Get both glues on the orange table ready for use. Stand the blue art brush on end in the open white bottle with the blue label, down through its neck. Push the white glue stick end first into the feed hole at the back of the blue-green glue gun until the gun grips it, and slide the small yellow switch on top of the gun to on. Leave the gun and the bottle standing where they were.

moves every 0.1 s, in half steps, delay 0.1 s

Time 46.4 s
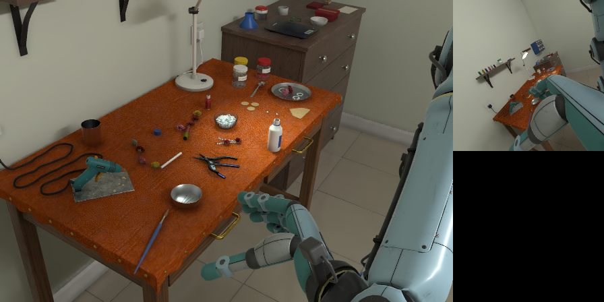C533 R507609371419542540539488591114t518487647i525624648m505625649r485625645l467623622e596555408

hold
Rm500498500
Ri497500500m500477498r500488501l500497501
Ri495500500m500448482r500451492l502474508
Ri494500499m502437454r502430465l507437495
Rm503455450r503442437l509429462
Ri498502499m502482465r503473449l506455446
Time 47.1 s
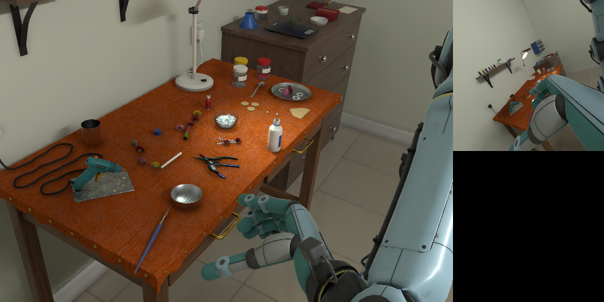C533 R507609371419542540539488591091t518487647i520622649m505570628r485573634l469590630e596555408

Rr501495475l501488458
Rm500498492l500501484
Ri499500500m500499495r500501495l500502493
R491486517503492496500t500503501i500496500m500500496
R479466543504478488500t500507501i500493500
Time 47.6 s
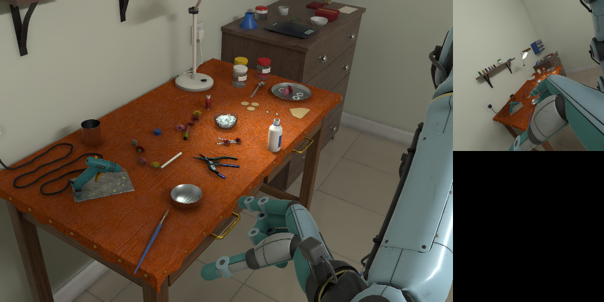C533 R507609371419542540539488591081t518487647i518621649m507551590r488547582l474546574e596555408

R467464572505468481500t500510501i500491500
R458480591506462477500t500511500i500490500
R452506600508460477500t500510500i500490500
R450526604507458479500t500510500i500490498
R450542604507458479500t500510500i500490492
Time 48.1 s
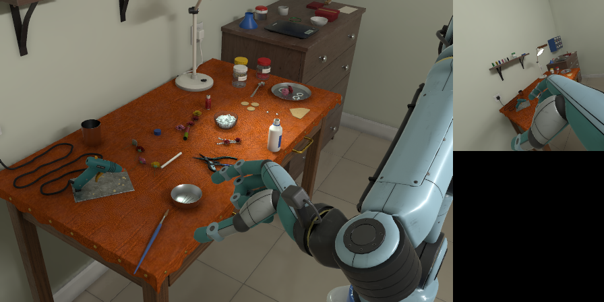C533 R500605385418552524516480597060t518501648i518606649m507552588r488548579l474547571e606552426

R452552602508460477500t500510495i500490486
R452558600510460477500t500511488i501491483
R453564596510460477500t500510484i501491489
R453570594508460477500t500507486i501491495
R456572592508460477500t501507491i501490499
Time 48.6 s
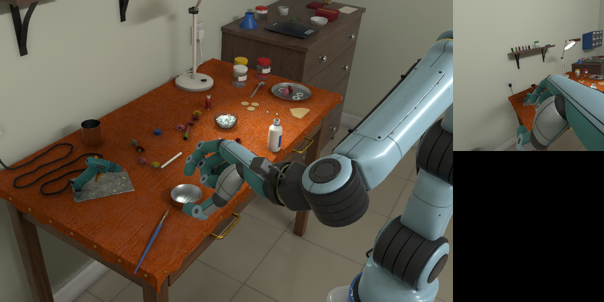C533 R489617406423564503482475595034t519519637i519588631m507552588r488548579l474547571e621553440

R456574590508460477500t501508496i501490500
R457578586508460477500t502510498i501495500
R455582582508460477500i500496500
R455584580507460479500t501506500
R456588578507460479500t499499500i500499499
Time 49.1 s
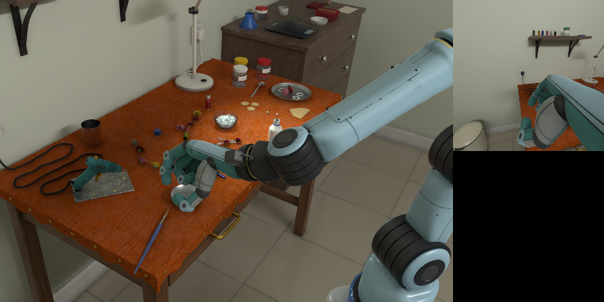C533 R479634425438577485450476583015t521532628i521577630m507552588r488548579l474547571e627554436

R458592575507460479500t499501499i501493498m500500499r500500498l501500499
R462590567507464479500t500499500i500499500m500500501r500500499l501500500
R467584558507468481500t501503500m500500501
R472580552507470481500t500503499i500499499m500500501
R472588548507468481500t500501500i500501500r500500501
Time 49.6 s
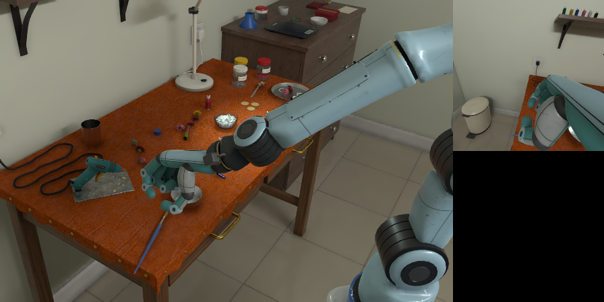C533 R470653440457586474425482563012t520533628i521575630m507552588r488548578l475547571e612554431

R470600548507464479500t500501500i500501500
R471608542507462479500t501504499i501496499m500500498r500500499l500500499e407558526
R472608536505462479500t501508497i501492496m500500496r500500496l500500497
R478598525505468483500t500500501i500501501m500500501r500501500l500499500
R485584516504472484500i499504502r500500502
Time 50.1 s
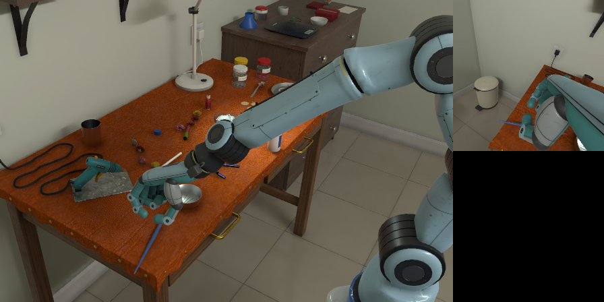C533 R465675449480593470408493539004t521539626i522571628m507551586r488548577l475547570e593564435

R491560507504480488500r500500502l500500502
R495540503503488492500
R498520502503494496500
hold
hold
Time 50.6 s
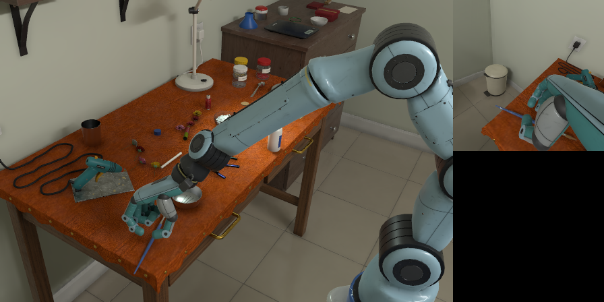C533 R464688451492595470403500525009t521536628i521575630m507551589r488548579l474547571e581569440

R500500500
hold
R500502500
R499518496
R499536494
R499546494
R501542496
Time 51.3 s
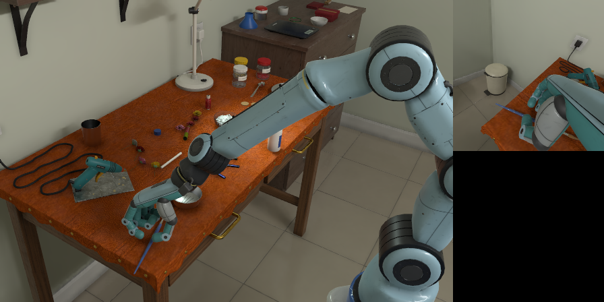C533 R463691451493595470403500525009t521536628i521575630m507551589r488548579l474547571e580571440

R500534498
R500526498
R500518500
hold
hold
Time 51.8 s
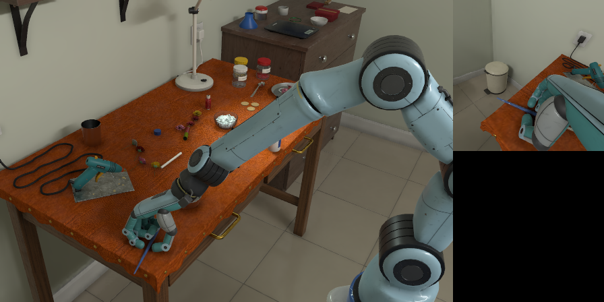C533 R463698450492595470403500525008t521537627i521574629m507551589r488548579l474547571e578575440

Ri499502501
hold
Rt499501501i500500501
R500506498t499505501i500496501
R500502498
Ri500496501
Rt500502500i501495500
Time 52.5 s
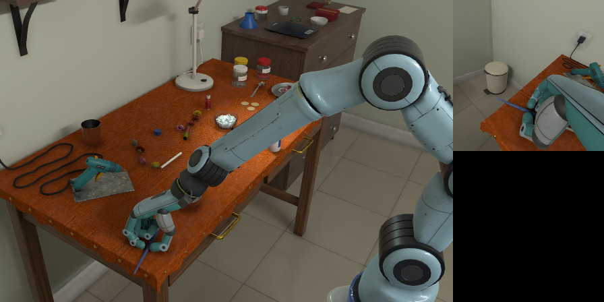C533 R463698450492595471403500525002t521541628i521571630m507551589r488548579l474547571e578575440

R502504500t500502500i501495500
Rt500503500i501495500
Rt500503500i500495500
Rt500503500i500495500
Rt500500501i500499500
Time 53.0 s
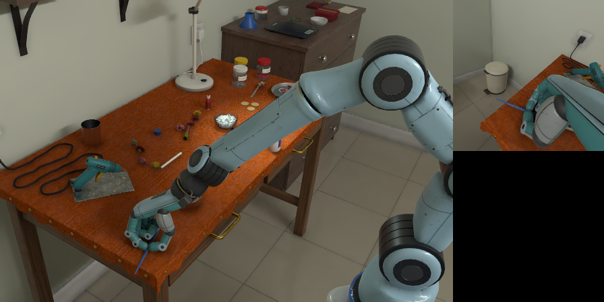C533 R463698450492595470403500525000t521544628i522564630m507551589r488548579l474547571e578575440

Rt500501499i500499498m500500499r500500499l501500499
Rt500503498i500497497m500500496r500500497l501500497
Rr500500496
Ri501497499m500500496l501500497
Rm500500496r500500496l501500497
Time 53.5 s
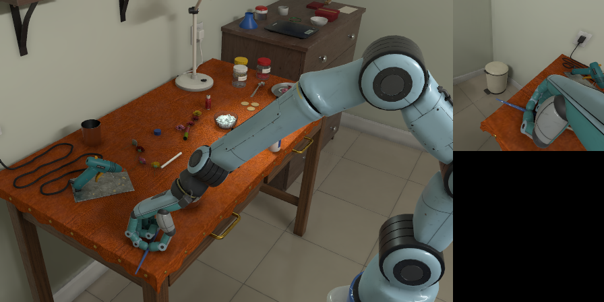C533 R463698450492595470403500525000t521545627i522564629m508551585r488548575l475547568e578575440

Rm500500496
Ri500497499m500500496r500500497l500500497
R500496500m500500496r500501497l500501497
R500488500
R500482500t500502499m500501498
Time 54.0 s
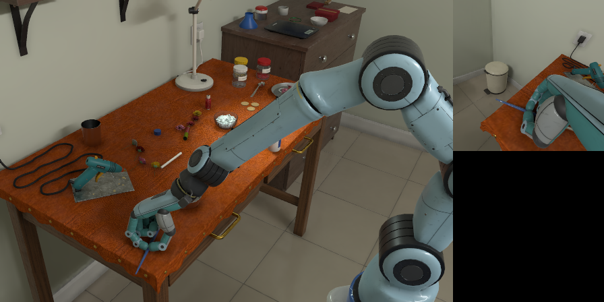C533 R463698450493595470403500525000t521545627i522563629m508552579r489548570l475547564e578575440

R500476500t500501499i500498499m500501500r499502499l500501500
R500472500m500501501r499502500l500501501
R500468500m500500502r499501501
R500462500t500502500m500500502r500500502l500499501
R500462500
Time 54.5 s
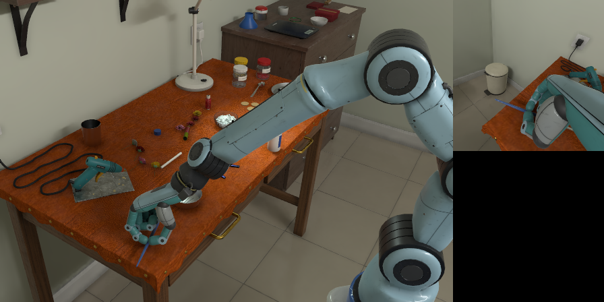C533 R463692450492595470403500525000t521544627i522563629m508552579r488549570l474549564e580572440

R502468500
R500478500
hold
R500496500
hold
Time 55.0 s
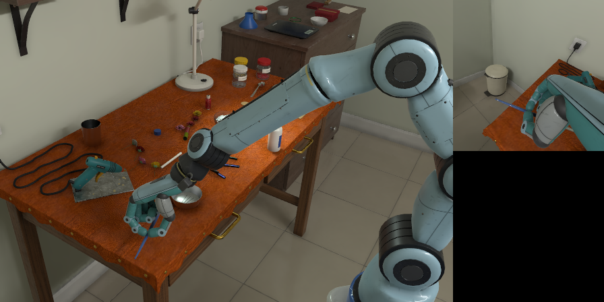C533 R463686450493595470403500525000t521545628i522564630m508552580r488549571l474548564e582568439

hold
R520466525490506511500
R539436550481514519500t500502499
R557416575476520527500t501503499i501497499r500500499l501501500
R564422585473520528500
R569430589473520528500i501496498m500500499r500501498l500501499
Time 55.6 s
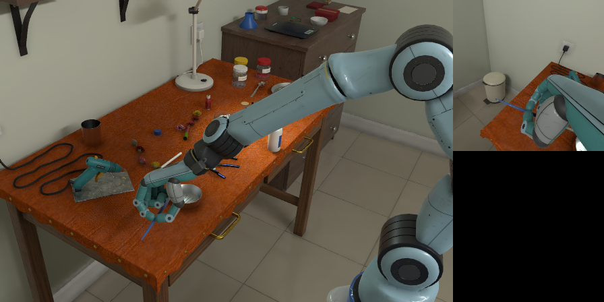C533 R468678457482591463405494532000t521545628i522564630m508552580r488549571l474548564e593569438

R571436592473520528500t500504498m500500497r500501498l500501498
R573440594472520526500i500495497r500501497l500501498e545506483
R572444596472520526500t500505497m500501497l500501498e533504485
R574448596474520526500t501506497i501494497m500501498r499501498e520504489
R574450596473520528500i501494496l500500499
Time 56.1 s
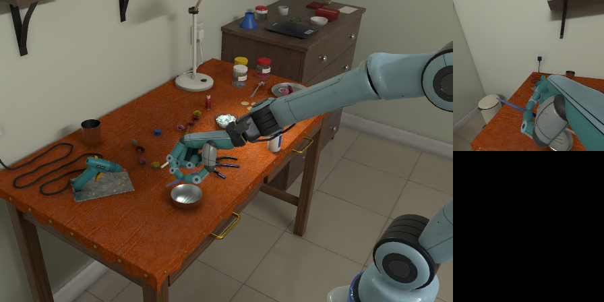C533 R483662477457575450414483548000t521545628i522563630m508553577r488550568l474550562e606572434

R574452596473520528500m500500499
R574452598471520528500
R574456598472520526500r500500499
R574458598472520526500
R574460596472520526500
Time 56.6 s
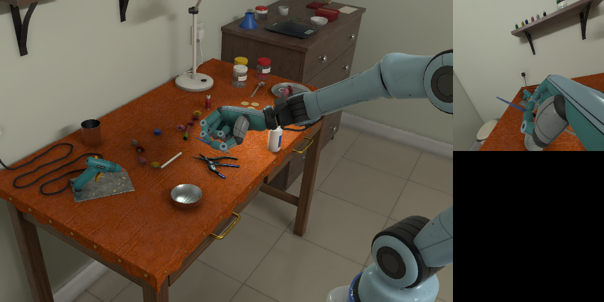C533 R499650498434552446428477565000t521545628i522563630m508553575r488551567l474550561e608573434

R574460596471520528500
R574462598471520528500
R574464598471520528500
R574466598471520528500
R574468598471520528500
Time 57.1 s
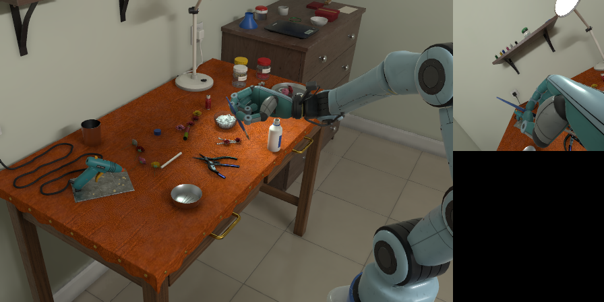C533 R515640520418526449444478580000t521545628i522563630m508553575r488551567l474550561e607574441

R574470598471520528500
R574472598471520528500
R574476598471520528500
R572480598471520528500
R570486598471520528500
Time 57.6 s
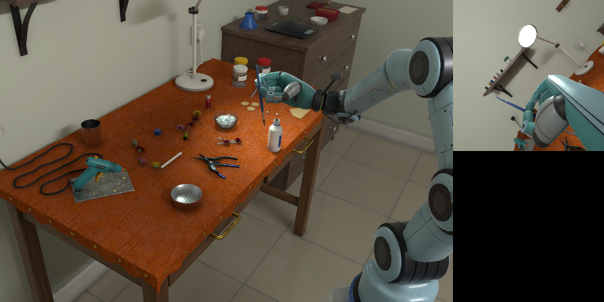C533 R531631542408498461461485591000t521545628i522563630m508553575r488551567l474550561e607576452

R565496593472520526500
R555506579476516523500
R543516563481514519500
R528518543486510514500
R518514527488508510500
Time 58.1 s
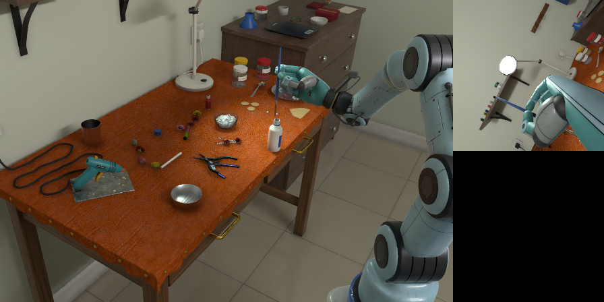C533 R545629561406475476476496597000t521545628i522563630m508553575r488551567l474550561e608579463

R510508514t500504498i501496498
Rt500503499i501498499
R500502502m500500502r500500501l501500501
Rr500500502l501499502
Rm500499503r500499502
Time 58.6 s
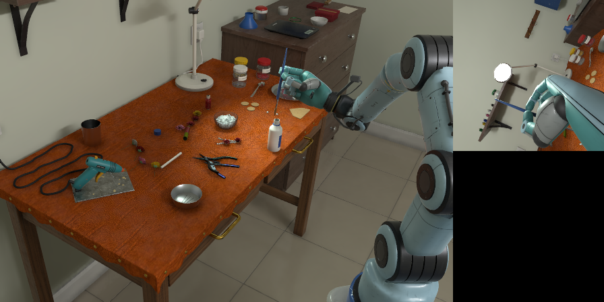C533 R548631565407469480479500598000t521545628i523563630m508553575r488551567l474550561e609580466

R500500500
R502504502495500493500
R503508505492500489500
R503508505491500491500
R502504502
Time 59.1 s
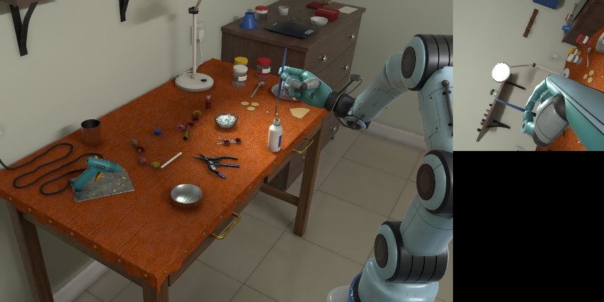C533 R548632566406472481479503598000t521545628i523564630m508552578r488550569l474549563e609579465

R500502500498500498500
hold
hold
R500508500500500498500
R500520498498500498500
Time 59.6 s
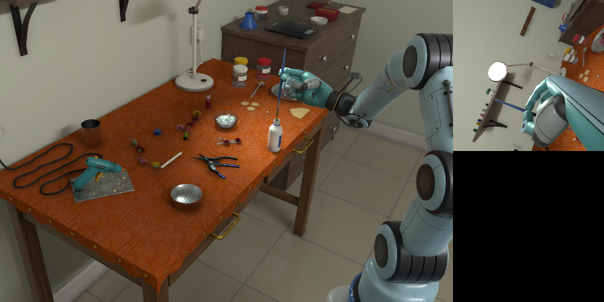C533 R548632566405473482479506598000t521545628i523564630m508552578r488550569l474549563e609579464

R500534500
R500544500
R500556500
R500566498
R500574500
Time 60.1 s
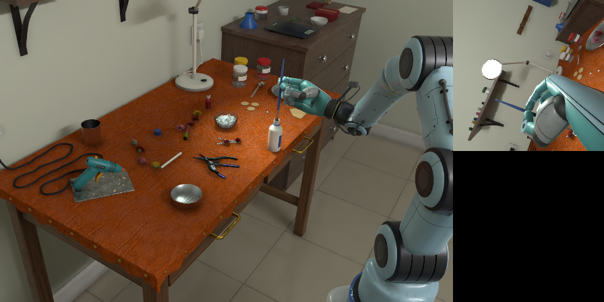C533 R548641566405474482479507598000t521545628i523564630m508552578r488550569l474549563e609581468

R500574500
R500570500
R500560498
R500548498
R500536500
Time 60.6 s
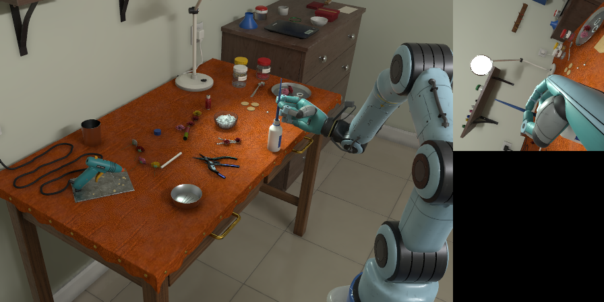C533 R548657566405474482479507598000t521545628i523564630m508552578r488550569l474549563e609588477

R500520500
hold
hold
hold
Rr500500501
